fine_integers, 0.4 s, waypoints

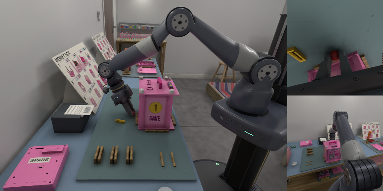R 465 -296 24, -33 34 -88, -71 -70 0, 20. Base. Camera 797 305 443, -49 -75 -44, -84 53 4
46489,-29581,2382,-26499,11131,6707,2037,0,0,0

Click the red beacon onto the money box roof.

46537,-29574,7851,-26510,11137,6707,1254,-6,-7,-2
